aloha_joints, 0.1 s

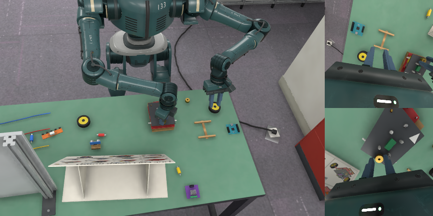R joints 79 5 -94 78 -100 84 -155, 453 47 80, 0 0 -100, -76 65 0, 28. L joints 70 65 -74 122 -114 85 61, 443 271 156, 31 4 -95, 9 -100 -1, 25. Torso joints 452. Base. Camera 1108 -184 1194, -53 17 -83, 17 98 9
[1.221, 1.126, -1.284, 2.127, -1.997, 1.476, 1.071, 0.23, 1.377, 0.081, -1.635, 1.364, -1.744, 1.458, -2.706, 0.25, 0.452, 0.000, 0.000, 0.000]

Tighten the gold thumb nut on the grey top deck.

[1.221, 1.126, -1.284, 2.127, -1.997, 1.476, 1.071, 0.23, 1.374, 0.078, -1.650, 1.359, -1.745, 1.442, -2.864, 0.25, 0.452, 0.000, 0.000, 0.000]
